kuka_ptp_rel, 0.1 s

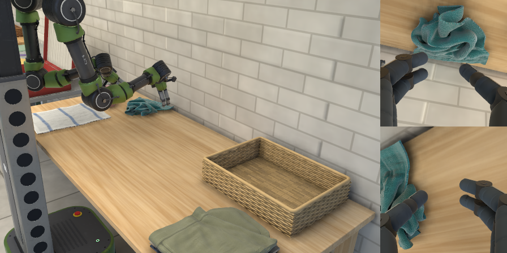R joints -6 10 96 45 -74 106, 601 -73 108, 28 15 -95, -24 -95 -22, 40, tips 0 -29 145, 12 28 146, -12 28 147. L joints -38 -8 120 -52 -108 -46, 462 96 145, 64 1 -77, -13 99 -10, 40, tips 0 29 146, 12 -28 147, -12 -28 147. Torso joints 670. Base. Camera -402 -1614 777, 56 73 -41, 80 -60 2

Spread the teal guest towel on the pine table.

R: PTP_REL {A1 -0.67, A2 0.22, A3 -0.04, A4 -0.72, A5 0.12, A6 -0.32}
R: GRIP(40.5)
L: PTP_REL {A1 1.50, A2 -0.15, A3 0.39, A4 1.14, A5 -0.08, A6 2.23}
L: GRIP(39.5)
